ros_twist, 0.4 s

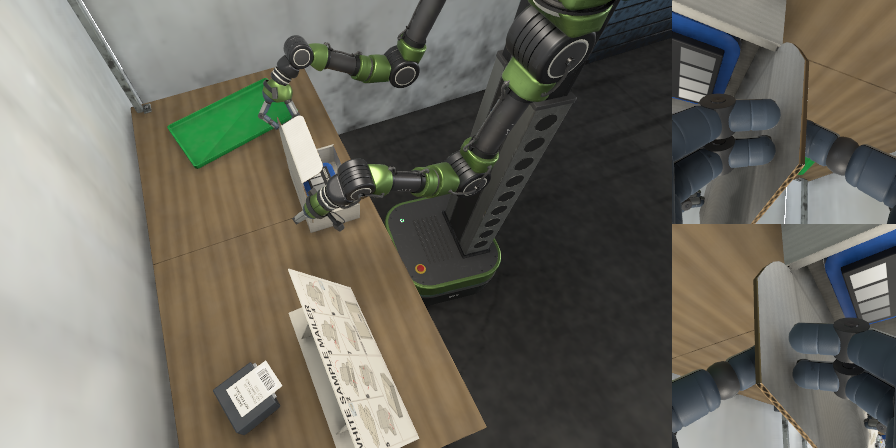R 628 -119 182, 14 51 -85, -96 28 1, 7, tips 0 -13 129, 12 11 131, -12 12 131. L 599 201 180, 22 -47 -85, 90 44 -1, 6, tips 0 12 130, 12 -11 131, -12 -12 131. Base. Camera 625 822 1114, -8 -51 -86, -97 23 -5

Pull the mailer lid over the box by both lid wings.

right_twist: {linear: {x: -0.025, y: 0.008, z: -0.002}, angular: {x: 0.06, y: 0.07, z: -0.33}}
right_gripper: {position: 0.000}
right_thumb: {thumb_x: 0.000, thumb_y: 0.008, thumb_z: -0.003}
right_index: {index_x: 0.000, index_y: -0.007, index_z: -0.003}
right_middle: {middle_x: 0.000, middle_y: -0.006, middle_z: -0.004}
left_twist: {linear: {x: -0.021, y: -0.014, z: 0.001}, angular: {x: -0.06, y: 0.07, z: 0.33}}
left_gripper: {position: 0.000}
left_thumb: {thumb_x: 0.000, thumb_y: -0.006, thumb_z: -0.006}
left_index: {index_x: 0.000, index_y: 0.007, index_z: -0.005}
left_middle: {middle_x: 0.000, middle_y: 0.006, middle_z: -0.004}
cmd_vel: {linear: {x: 0.000, y: 0.000}, angular: {z: 0.000}}
